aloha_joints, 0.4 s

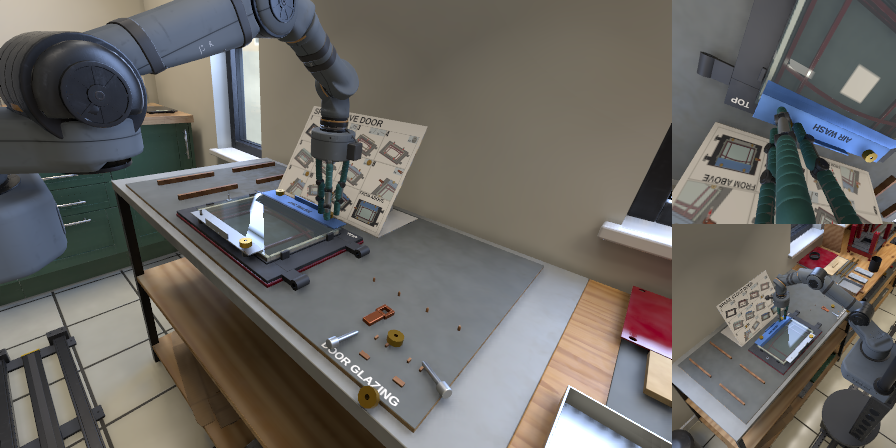R joints 27 -35 58 67 -17 63 103, 668 -2 64, 0 0 -100, -93 37 0, 30. Torso joints 789. Base. Camera 123 -526 385, 67 61 -43, 69 -72 7
[0.468, -0.613, 1.017, 1.178, -0.296, 1.107, 1.793, 0.24, 0.789, 0.000, 0.000, 0.000]

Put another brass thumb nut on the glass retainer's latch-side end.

[0.476, -0.618, 0.993, 1.193, -0.300, 1.118, 1.759, 0.27, 0.789, 0.000, 0.000, 0.000]
